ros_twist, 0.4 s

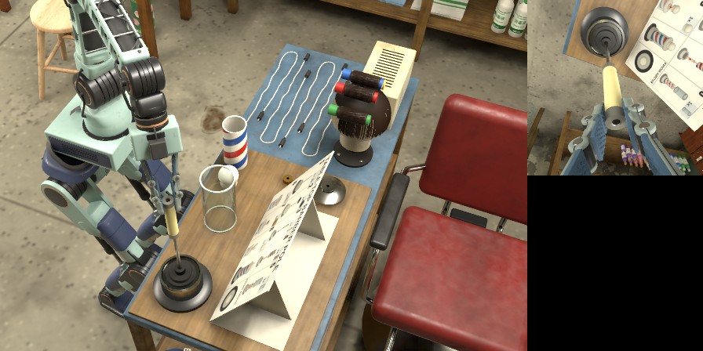R 421 -338 369, 23 -29 -93, 78 63 0, 22. Base. Camera 900 -1014 1446, -23 59 -77, 93 38 1

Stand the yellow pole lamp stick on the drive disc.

twist: {linear: {x: -0.001, y: 0.000, z: -0.181}, angular: {x: 0.00, y: 0.00, z: 0.00}}
gripper: {position: 0.019}
cmd_vel: {linear: {x: 0.000, y: 0.000}, angular: {z: 0.000}}
